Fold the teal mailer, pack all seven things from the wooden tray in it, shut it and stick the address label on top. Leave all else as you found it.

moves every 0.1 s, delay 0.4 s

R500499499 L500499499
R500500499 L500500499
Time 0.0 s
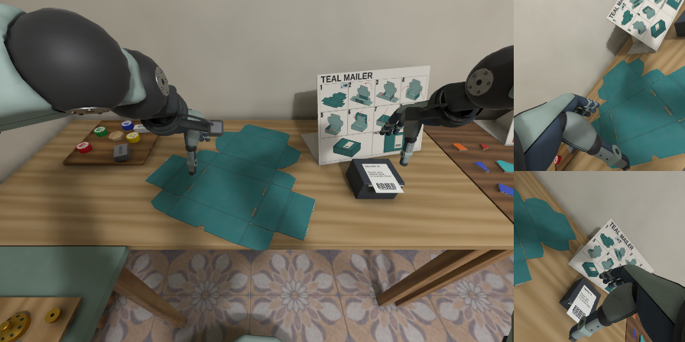C545 R572569340500600499506501600080t513490603i518589604m503590605r489590602e535509259 L471568333500600500494500400081t513510603i518411604m503411605r489410602e416516271 E504545

Re500498502 Le500498502
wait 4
R501497499e500497502 L501497499e500497502
R501493499e500493502 L501493499e500493502
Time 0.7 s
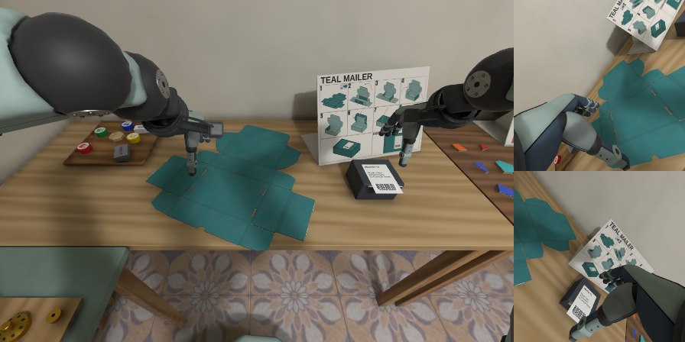C545 R572570340500600499506501600080t513490603i518589604m503590605r489590602e535509259 L471569333500600500494500400081t513510603i518411604m503411605r489410602e416516271 E504545

R500487498e500487502 L500487498e500487501
R500480498e501482501 L500480498e500482500
R500474499e502479500 L500474499e501478499
R500474499e502479500 L500473499e502478499
R500478499e501480501 L500478499e501480501
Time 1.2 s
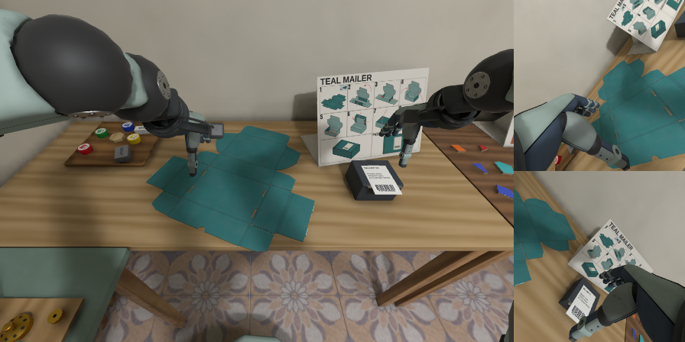C545 R572570339500600499506501600080t513490603i518589604m503590605r489590602e535509259 L471569333500600500494500400081t513510603i518411604m503411605r489410602e416516271 E504545

R500480499e501480501 L501480499e500480502
R500479499e501479501 L500479499e501479501
R501479499e501480502 L500479499e500480501
R501478499e501480502 L500479498e500480501
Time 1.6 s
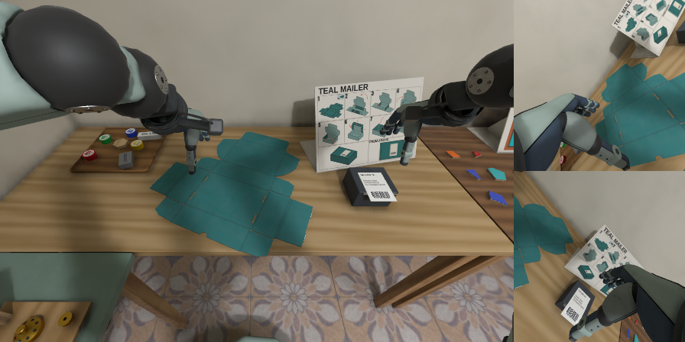C545 R572569340500600499506501600080t513490603i518589604m503590605r489590602e535509259 L471568333500600500494500400081t513510603i518411604m503411605r489410602e416516270 E504545

R500480499e500480502 L500480498e500480501
R500479499e500479501 L500479499e501479501
R500480498e500480502 L500480499e500480502
R500485498e499481503 L501485499e499482503
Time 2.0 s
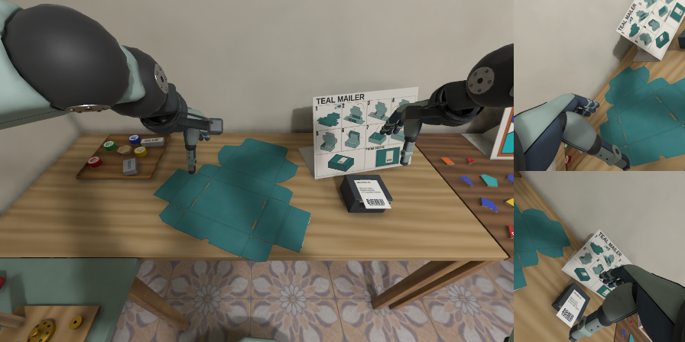C545 R572569340500600499506501600080t513490603i518589604m503590605r489590602e535509259 L471568333500600500494500400081t513510603i518411604m503411605r489410602e416516270 E504545

R500493499e500489503 Le500489503
L500498499
hold
hold
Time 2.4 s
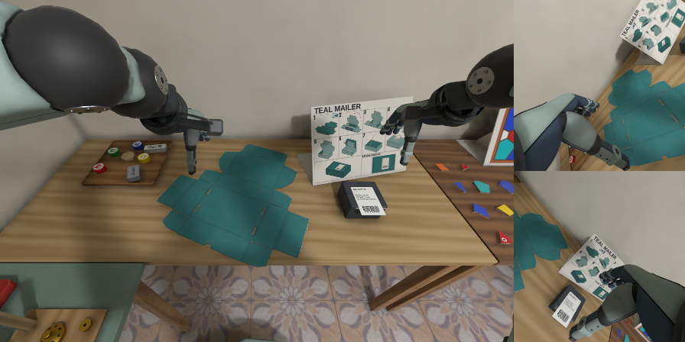C545 R572569339500600499506501600080t513490603i518589604m503590605r489590602e535508259 L471568333500600500494500400081t513510603i518411604m503411605r489410602e416515271 E504545

hold
hold
E510502
E533505
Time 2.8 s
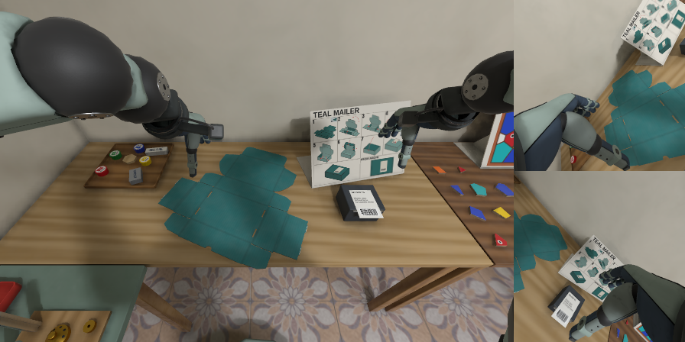C545 R572571339500600499506501600080t513490603i518589604m503590605r489590602e535509259 L471569333500600500494500400081t513510603i518411604m503411605r489410602e416516271 E504545

E564510
E597515
E623519
E640522
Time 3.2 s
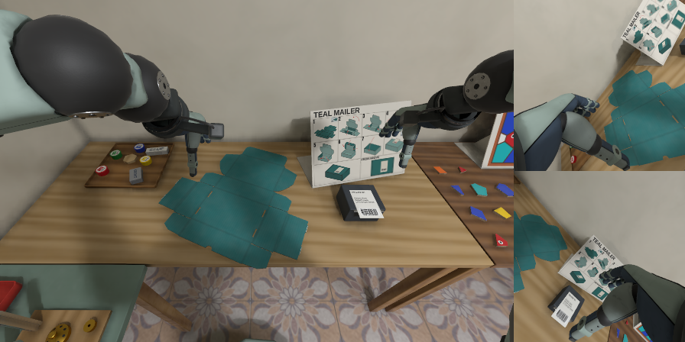C545 R574570338500600499508501600080t513490603i518589604m503590605r489590602e536509259 L473569334500600500492500400081t513510603i518411604m503411605r489410602e416516273 E505546

E645523
E639522
E623520
E596516
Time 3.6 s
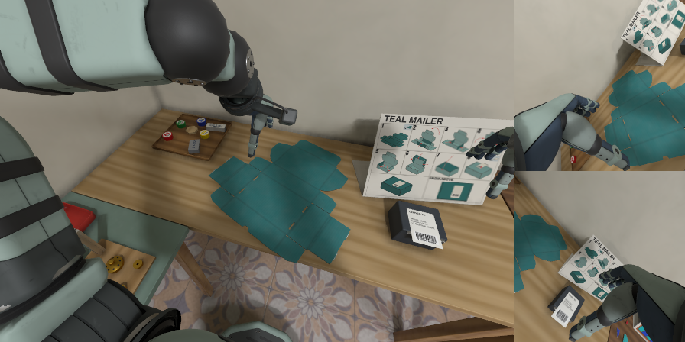C550 R616569290500600499556501583080t513490603i518589604m503590605r489590602e544507239 L526568335500600500445500417081t513510603i518411604m503411605r489410602e446515309 E534550

E561510
hold
R499499499
hold
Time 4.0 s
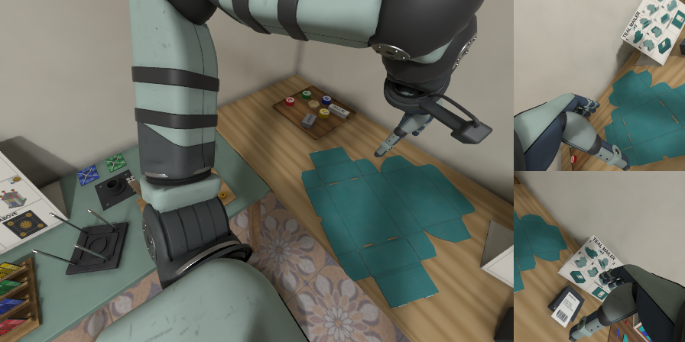C555 R628568222499600500591501541080t513490603i518589604m503590605r489590602e540506217 L576566308500600500409500458081t513510603i518411604m503411605r489410602e495513328 E566555

hold
hold
hold
hold
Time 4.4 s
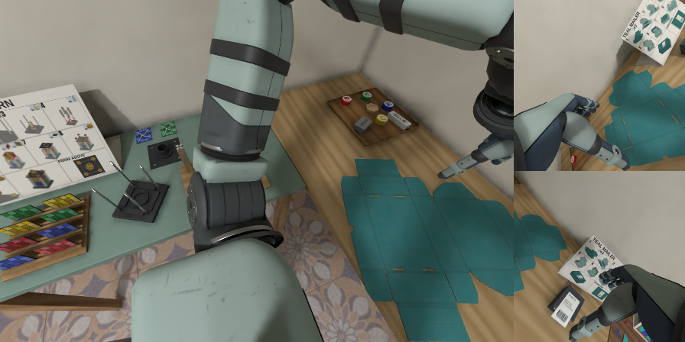C556 R626567208499600500595501531080t513490603i518589604m503590605r489590602e538506213 L583566299500600500405500469081t513510603i518411604m503411605r489410602e505513328 E572556

Lm500502500
Li498500500m500517498r500511501
Li496500500m500540486r500539494
Li496500500m501547466r501551474
Li497500500m502532462r502539459
Lm501512473r502518462
Lr501504479
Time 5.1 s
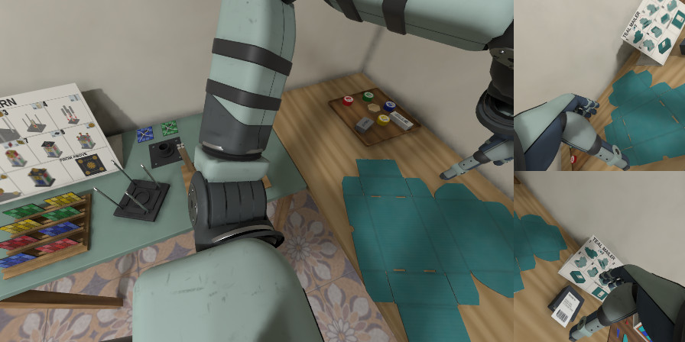C556 R626567208499600500595501531080t513490603i518589604m503590605r489590602e538506212 L583566299500600500405500469077t513510603i516411604m503432602r489427603e505513328 E572556

hold
Lr500500497
Rm500498500
Ri498500500m500483498r500489501
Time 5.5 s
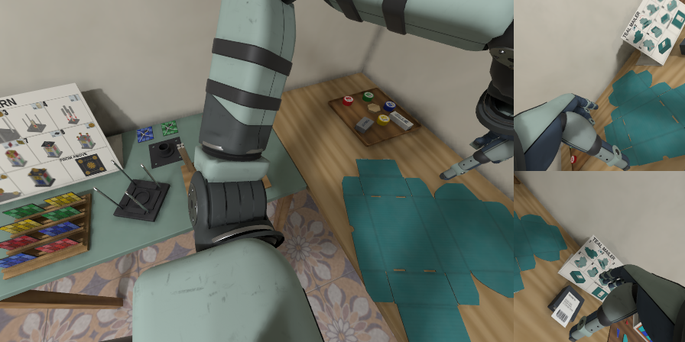C556 R626567208499600500595501531080t513490603i518589604m503590605r489590602e538506213 L583566299500600500405500469061t513511603i513411604m505463563r492466557e505513328 E572556

Ri496500500m500460486r500467495
Ri496500500m501453466r501449473
Ri497500500m502468462r502458459
Rm501488473r502480461
hold
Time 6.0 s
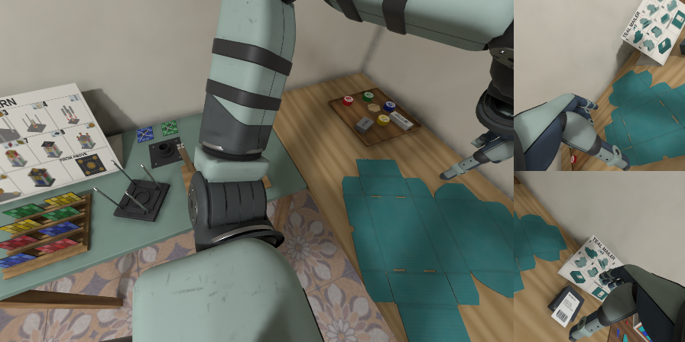C556 R626567208499600500595501531080t513490603i517589604m503578604r489582603e538506213 L583566299500600500405500469061t513511603i513411604m505463563r492466556e505513328 E572556

hold
hold
R499501499
R500507501501499501500
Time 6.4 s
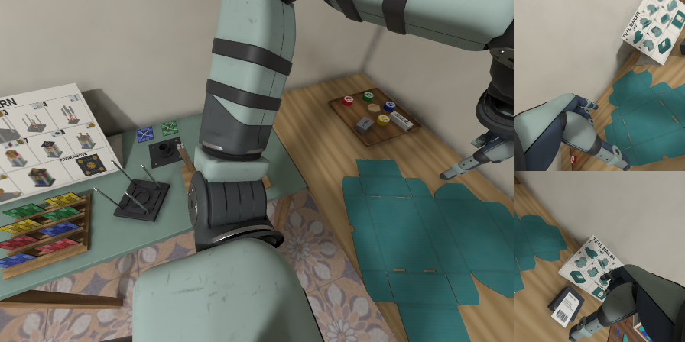C556 R626567208499600500595501531061t513489603i513589604m505537564r492534558e538506213 L583566299500600500405500469061t513511603i513411604m505463563r492466556e505513328 E572556

R502516503502498502500e510500494
R503527505502497503500e514500489
R502536508503495504500e519501486
R500544511503494505500e524502483
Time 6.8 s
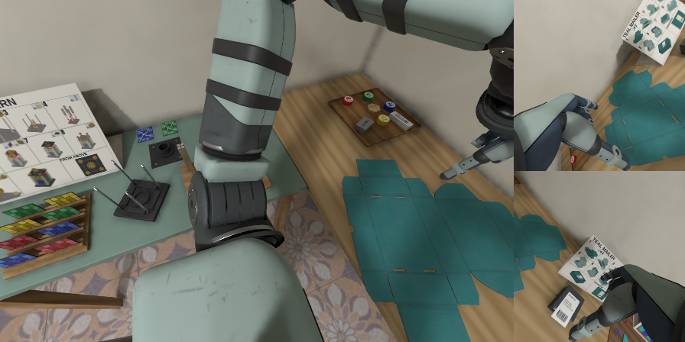C556 R626569208499600500595501532061t513490603i513589604m505537563r492534556e539506212 L583566299500600500405500469061t513511603i513411604m505463563r492466556e505513328 E572556

R496550515503493506500e527504479
R491556519504492506500e530507476
R485556521504491506500e532510473
R479555524504490505500e532513470
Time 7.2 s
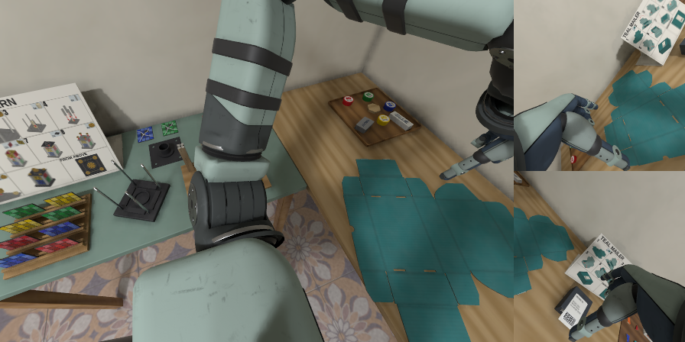C556 R627584212492600504592506538061t513490603i513589604m505537563r492534556e546506206 L583566299500600500405500469061t513511603i513411604m505463563r492466556e505513328 E572556

R473551527505489504500e533517468
R469544528504489503500e531520467
R467535528504488501500e529523466
R467525527504487499500e526525465
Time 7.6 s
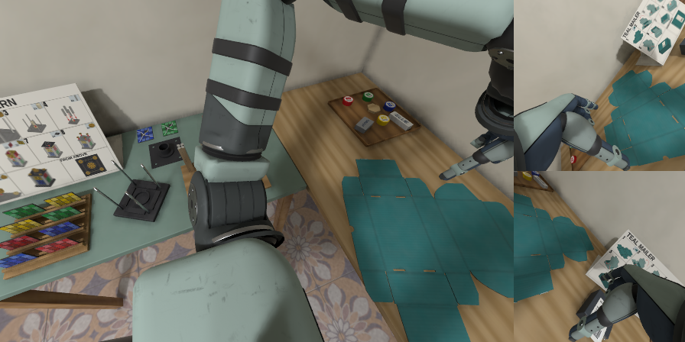C556 R622606221483598507586511549061t513490603i513589604m505537563r492534556e560510195 L583566299500600500405500469061t513511603i513411604m505463563r492466556e505513328 E572556

R468516524504488496500e523527464
R473508520504489494500e519528464
R478501516504489492500e515529466
R483495511503490491500e511529467
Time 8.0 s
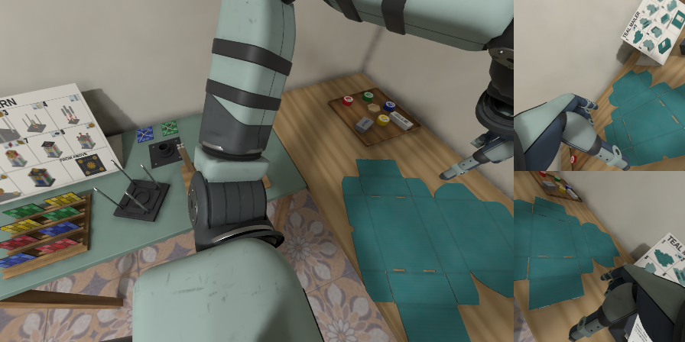C556 R608624233478597510575510565061t513490603i513589604m505537563r492534556e572520179 L583566299500600500405500469061t513511603i513411604m505463563r492466556e504513328 E572556

R489491506503492490500e507526470
R494489503502494489500e504524473
R498488500501495489500e502522477
R500489497501496490500e500519480
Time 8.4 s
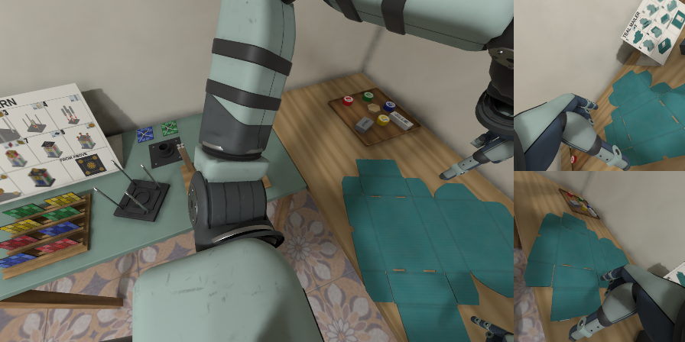C556 R597626242488598513562498578061t513490603i513589604m505537563r492534556e579532164 L583566299500600500405500469061t513511603i513411604m505463563r492466556e504513328 E572556

R501490496500498492500e499514484
R501493497500499494500e500512490
R501495498500499496500e500507493
R499497499500499498500
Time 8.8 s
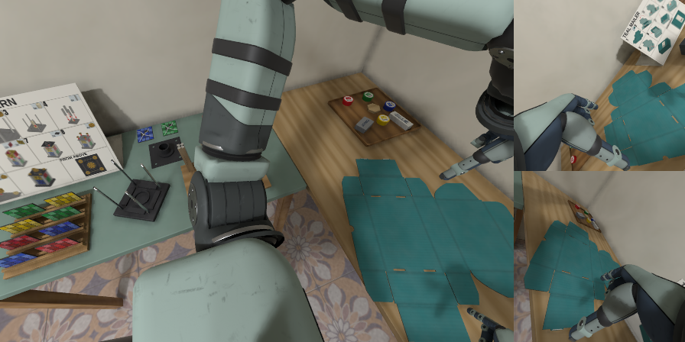C556 R597622242501599514555487582061t513490603i513589604m505537563r492534556e579541153 L583566299500600500405500469061t513511603i513411604m505463563r492466556e505513328 E572556

hold
R499499500
hold
hold
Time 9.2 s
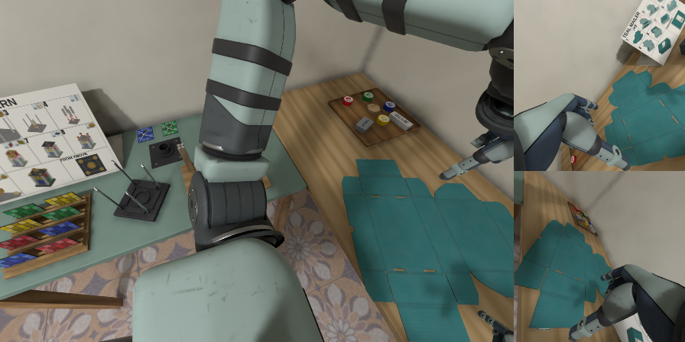C556 R598620241509599515552483584061t513490603i513589604m505537563r492534556e579545150 L583567299500600500405500469061t513511603i513411604m505463563r492466556e505513328 E572556

hold
hold
R498499500
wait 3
L511513511500505497500t500497501i500503501
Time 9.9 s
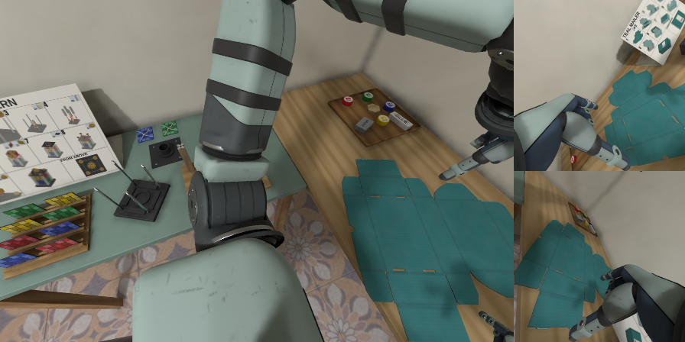C556 R598620241509598515552483584061t513490603i513589604m505537563r492534556e579545150 L583567299500600500405500469061t513511603i513411604m505463563r492466556e505513328 E572556

L522527522501510494500t500495501i500504501
L527532528500511493500t500496501
L527531528500511492500t500497501i500503501
L526531526501512492500t500498501i500503501m500500499
L525530525501512492500t500498500i500502500
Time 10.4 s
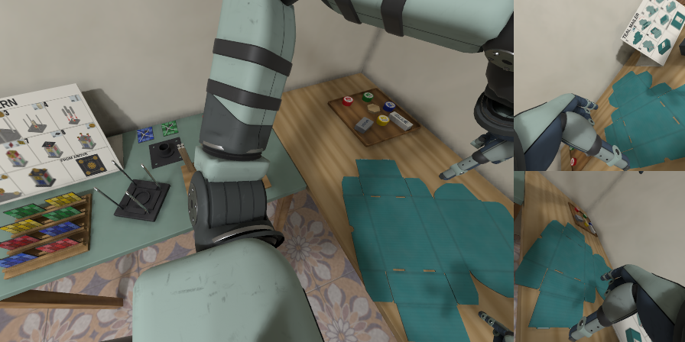C556 R598620241509598515552483584061t513490603i513589604m505537563r492534556e579545150 L589572304504600501403504476057t513508604i513414605m505463563r492466555e506518334 E572556

L526531526500512492500t500499500
L526531526500511493500
L527531526501511493500
L525529525501511493500e509531512
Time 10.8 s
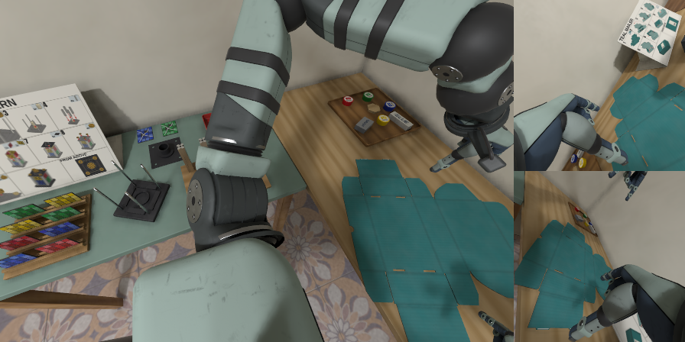C556 R598620241509598515552483584061t513490603i513589604m505537563r492534556e579545149 L601586316515599500401515493052t513505605i513418606m505463562r492466555e508531344 E572556

L514517515500507495500e505521508
L503505504
hold
hold
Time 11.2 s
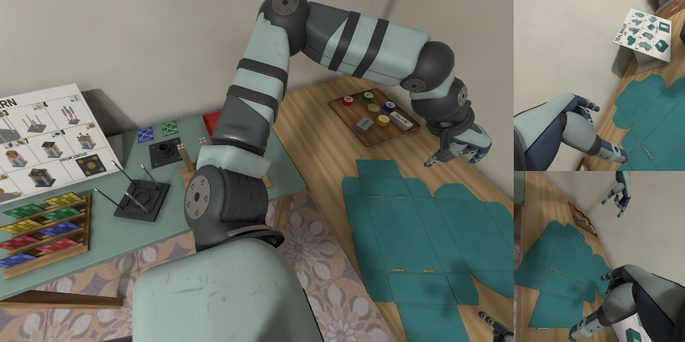C556 R598620241509598515552483584061t513490603i513589604m505537563r492534556e579545149 L612599326523597498403523508052t513504605i513417605m505463562r492466555e512544351 E572556

hold
L500499500
B502504501
B508514504
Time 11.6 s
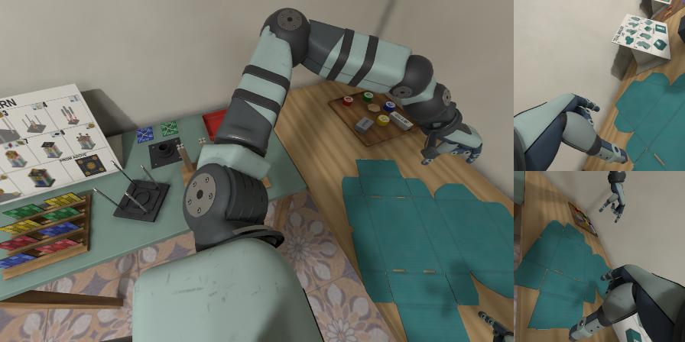C556 R597620241509598515552483584061t513490603i513589604m505537563r492534556e579545149 L614602328526597497404526512052t513505605i513417605m505463562r492466555e512546352 E572556

B516527508
B523538511
B526544513
B525543513
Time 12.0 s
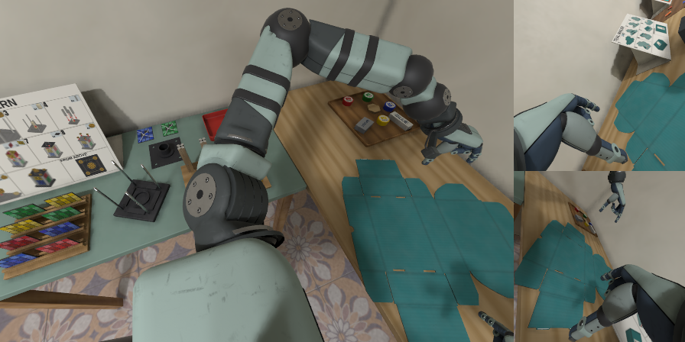C556 R598620242509598515552482583061t513490603i513589604m505537563r492534556e579545152 L614601329526597497404526512052t513505605i513417605m505463562r492466555e512546354 E572556

B520535510
B513523506
B505509503
hold
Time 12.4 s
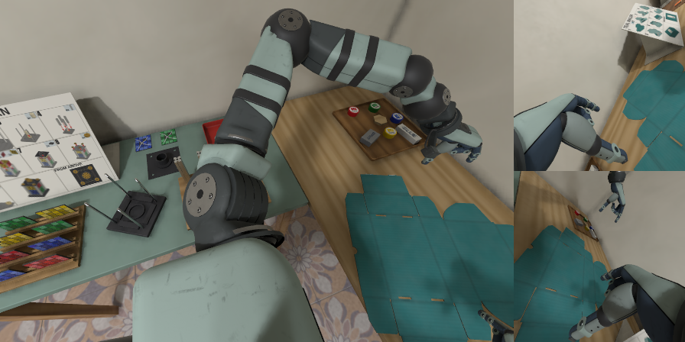C556 R598620241509599514552483584061t513490603i513589604m505537563r492534556e580544152 L614602329525597497404526512052t513505605i513417605m505463562r492466555e511546354 E572556

hold
hold
hold
hold
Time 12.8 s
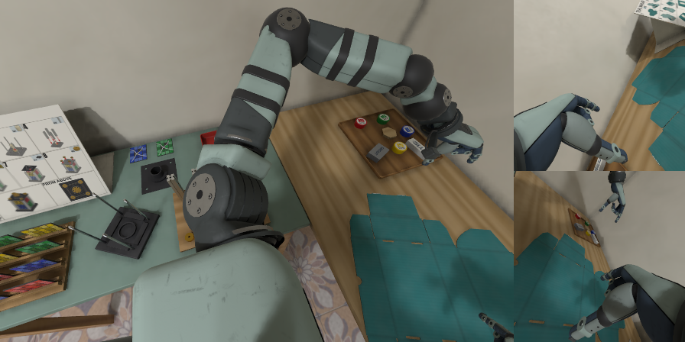C556 R597619240509598515552483584061t513490603i513589604m505537563r492534556e578545148 L614601327526597497404526512052t513505605i513417605m505463562r492466555e512545351 E572556

hold
hold
hold
hold
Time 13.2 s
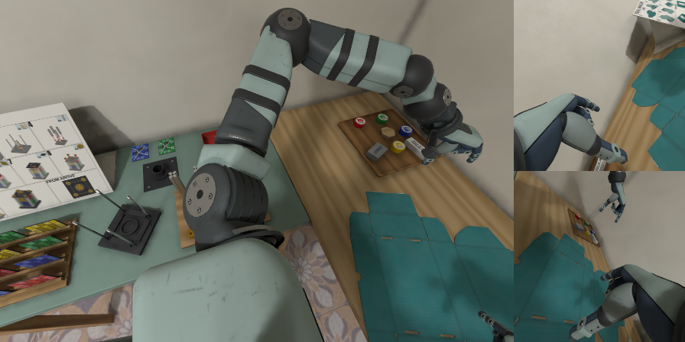C556 R597620241509599515552483584061t513490603i513589604m505537563r492534556e579545149 L614602328526597497404526512052t513505605i513417605m505463562r492466555e512545351 E572556

E498500
E483500
E457501
E425502
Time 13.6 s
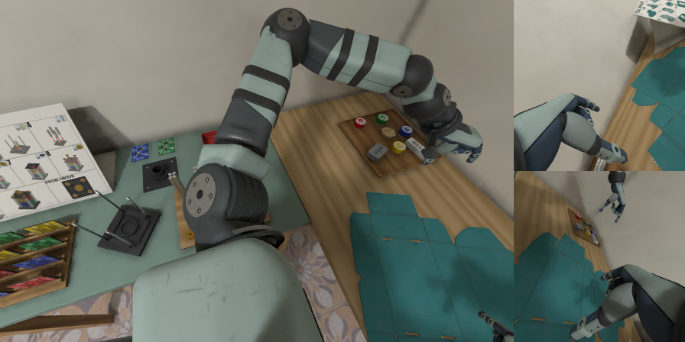C556 R597620241509598515552483584061t513490603i513589604m505537563r492534556e579545150 L614602329526597497404526512052t513505605i513417605m505463562r492466555e512545352 E572556

E394503
E370503
E355503
E351504
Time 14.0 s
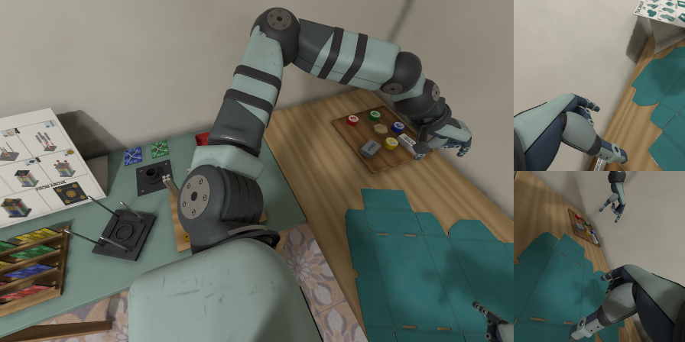C556 R596620251507599516543483589061t513490603i513589604m505537563r492534556e587545158 L604602340526597499403526502052t513505605i513417605m505463562r492466555e499545352 E566556

E357504
E373503
E399502
E433501
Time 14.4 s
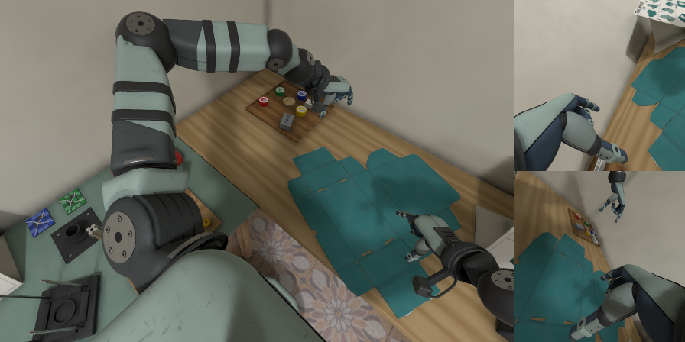C557 R567619306497599517481483597061t513490603i513589604m505537563r492534556e616544226 L520601381521597515422526444052t513505605i513417605m505463562r492466555e429545328 E529557

hold
hold
hold
hold
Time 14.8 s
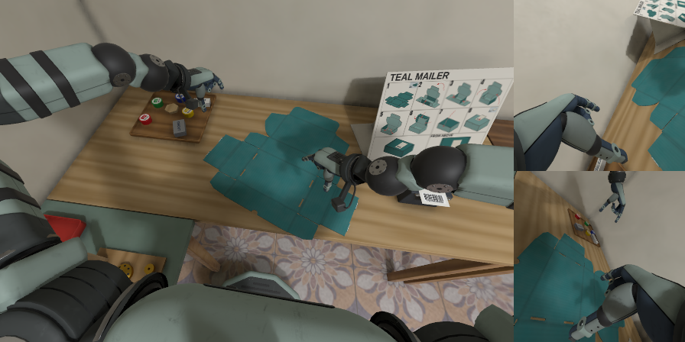C558 R527619329489599513438483577061t513490603i513589604m505537563r492534556e607544281 L450601374512597523457526414052t513505605i513417605m505463562r492466555e394545285 E502558

hold
hold
hold
R503509491500497500500t500503501i500497501 L507516510500499500500
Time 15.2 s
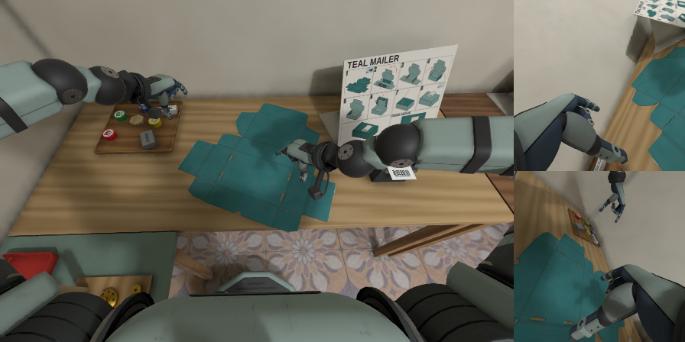C558 R522619330488599513435483574061t513490603i513589604m505537563r492534556e605544287 L443601371510597524461526411052t513505605i513417605m505463562r492466555e392545279 E499558

R506519484501494501500t500504501i500496501 L513533522499497500500
R508524483501493501500t500504501 L516540528498496501500
R509524483501493501500t500503501i500497501 L516539527499497501500
R508523481501493501500t500503501i500497501m500500499r500500499 L515538525499497500500
R506522480500493501500t500502500i500498500 L514539525499496500500
R506521481500494501500t500501500 L514538525500496500500
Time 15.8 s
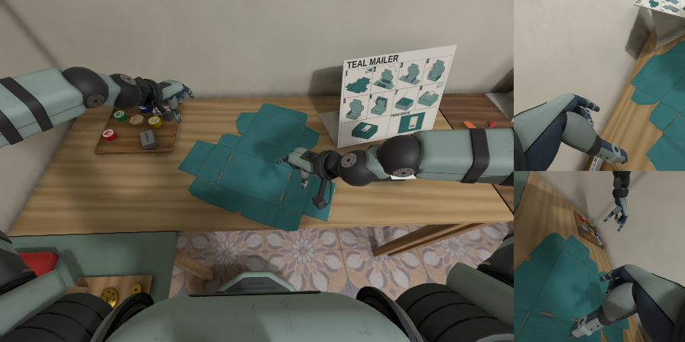C558 R524626325487598513430482569055t513493604i513585605m505537563r492534556e609551285 L447613379509597522464524410052t513505605i513417605m505463562r492466555e399549289 E499558

R507523481501494500500 L514539526499497501500
R507523482501493500500 L514538526499497501500
R507521483501493501500 L514536524500497500500
R504513489 L508522513500498500500
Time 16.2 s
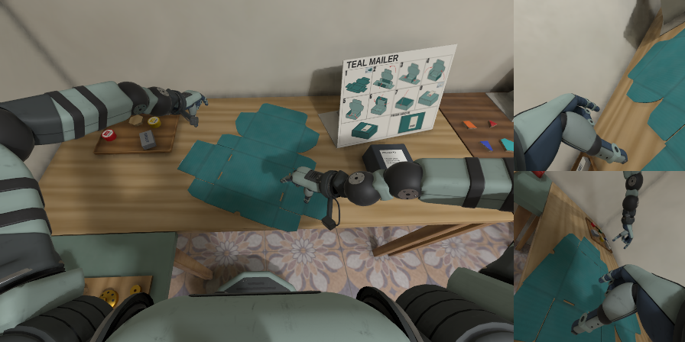C558 R528637316484598512423480560051t513496605i513582605m505537562r492534555e615561280 L454633393507598521469522407052t513505605i513417605m505463562r492466555e411558301 E499558

R501504496500499500500 L502506503
hold
L498499498
hold
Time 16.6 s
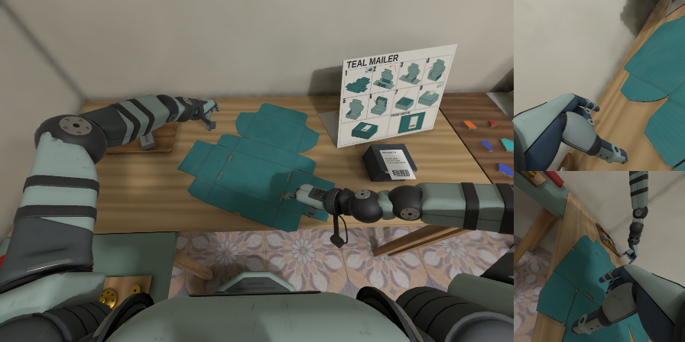C558 R530645311482598512419479554051t513496605i513583605m505537562r492534555e618568275 L459645401506598520472520406052t513505605i513417605m505463562r492466555e424571308 E499558

hold
L499499499
hold
hold
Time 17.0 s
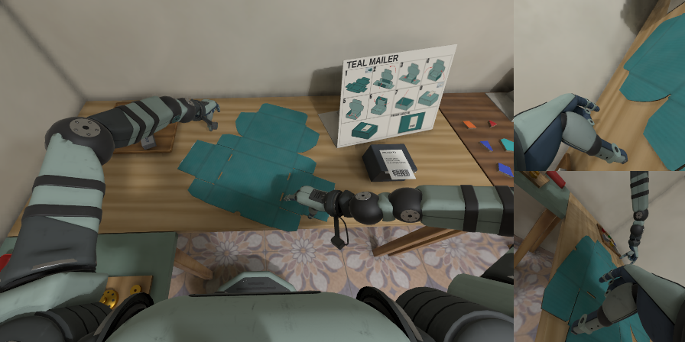C558 R530645311483598512419479554051t513496605i513583605m505537562r492534555e619568276 L459645401506598520472521406052t513505605i513417605m505463562r492466555e425571309 E499558

hold
R501516497 L495516498
R502531496 L492532498e503528499
R501529497 L495531498
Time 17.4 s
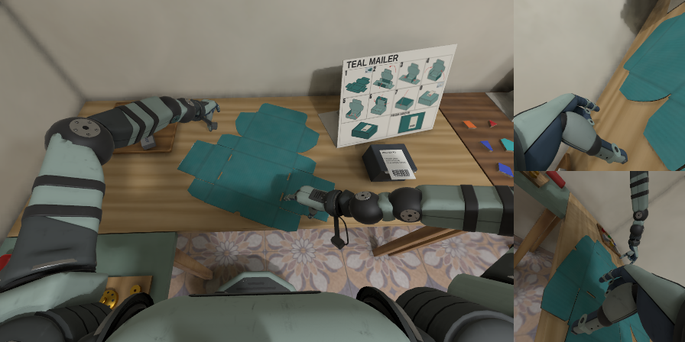C558 R530645311483598512419479554051t513496605i513583605m505537562r492534555e619568276 L459645401506598520472521406052t513505605i513417605m505463562r492466555e425571309 E499558

R500517498 L497518499
R500508498 L499507499
L499501498
hold
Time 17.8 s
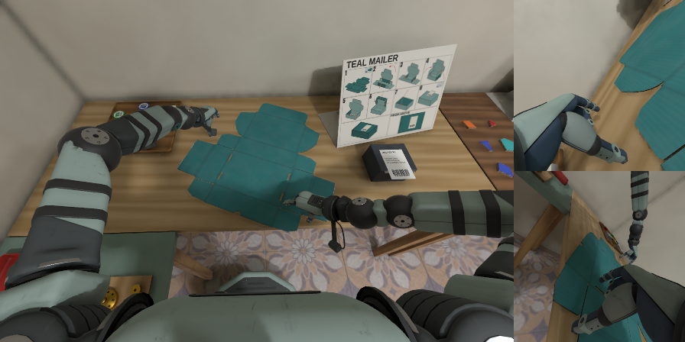C558 R530654310483598511419479554051t513496605i513583605m505537562r492534555e617572278 L457655401506598520472520406052t513505605i513417605m505463562r492466555e426579309 E499558

hold
R497501504 L498501494t499500499
R496501509 L497501490
R498501512t499501500 L495501488500501500500
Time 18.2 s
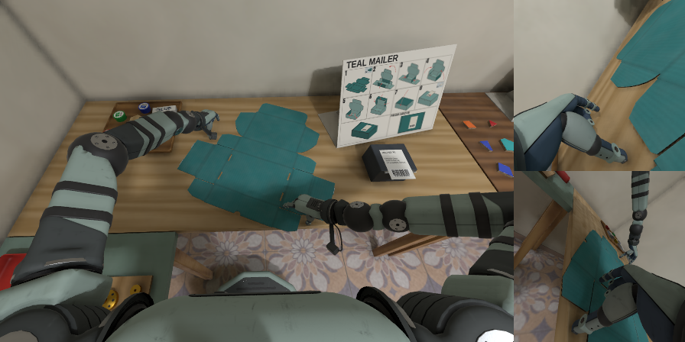C558 R530656310483598512419479554051t513496605i513583605m505537562r492534555e617574280 L456656401506598520472521406052t513504605i513417605m505463562r492466555e427580309 E499558

R500501513500499500500t498502500 L493501487500503500500
R505501514501498500500t497503500 L491500485500505500500t500502500
R508501515t496505500e500500499 L490500484500506500500
R510501516501499501500e501500498 L490500483500507500500t500503500
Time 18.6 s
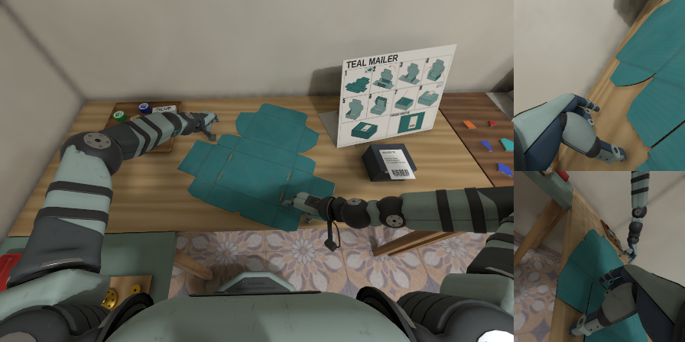C558 R530656314483598511418480554055t515492604i513583605m505537562r492534555e615573282 L455657397506598520471521407050t513503604i513417605m505463562r492466555e423578308 E499558

R511501516500498501500t496505500e499499500 L491500483500508500500
R510501517500498500500t495504500e499497502 L492500484501507500500
R509501517501498500500t495504500 L492500484501507500500
R508501517501498500500 L492500483500507499500t500502499
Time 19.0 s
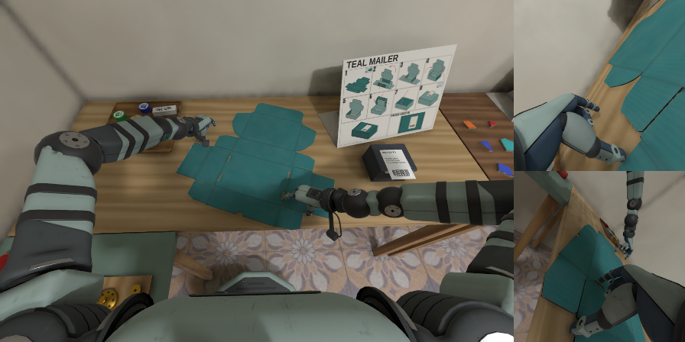C558 R532656320483598511417479553053t515495604i513583605m505537562r492534555e615572282 L452657392507598519463520409051t513503605i513417605m505463562r492466555e416576305 E499558

R508501517501498500500t495502501 L493500482500507499500
R507500517501498501500 L494500482500507500500
R507498515 L495498484500507500500t500502500
R507487508500499500500t497500500 L497486492500505500500
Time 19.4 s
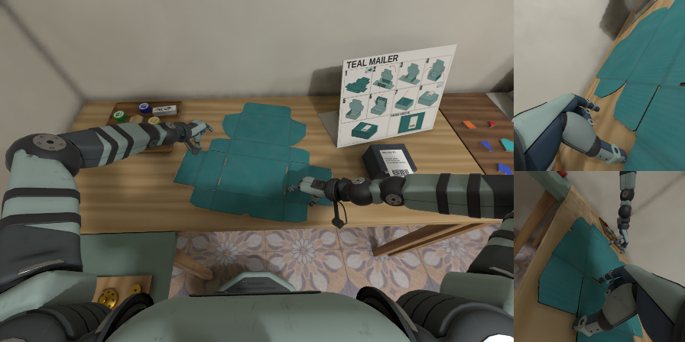C558 R537657328483598510416480550049t513498604i513583605m505537562r492534555e614570283 L448657384510598518453521414051t513504604i513417605m505463562r492466555e409574302 E499558

R504474500500499500500t498498500 L500473498t500498500i500503499
R496469501500497500500t502497500 L506468490500499500500t500493495i500506494
R487472507500495499500t503498500 L513473478500498500500t500489490i500509490e489480489
R477483515500493497500t503499500 L521486467500497500500t500488488i500509488e489487489
